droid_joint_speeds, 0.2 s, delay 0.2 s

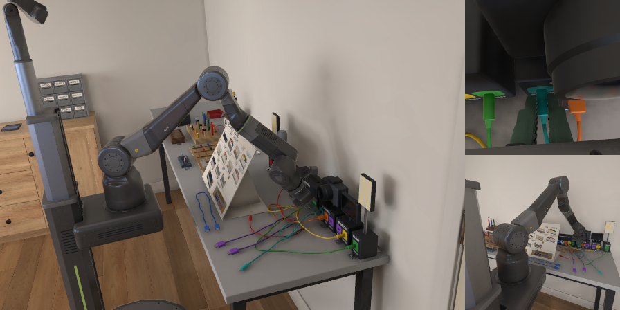R joints 21 63 68 34 18 -48, 704 -269 847, 57 -4 -82, -6 -100 0, 10. Torso joints 513. Base. Camera 23 -1458 1619, 28 89 -37, 94 -33 -7

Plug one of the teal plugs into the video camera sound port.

[0.00, 0.00, 0.00, 0.00, 0.00, 0.00, 0.77, 0.000, -0.002, 0.000, 0.00]
